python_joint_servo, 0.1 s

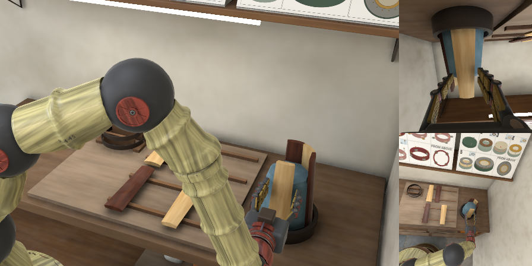R joints 46 24 34 101 110 80 -160, 628 -252 149, 93 38 -4, -38 93 1, 66. Torso joints 97. Base. Camera -134 -713 839, 62 59 -52, 70 -72 1
arm.servo_j([0.808, 0.421, 0.594, 1.761, 1.912, 1.400, -2.790])
arm.gripper.move(0.066)
torso.move(0.097)
base.move(0.000, 0.000, 0.000)

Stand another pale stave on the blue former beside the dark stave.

arm.servo_j([0.839, 0.408, 0.599, 1.776, 1.883, 1.408, -2.791])
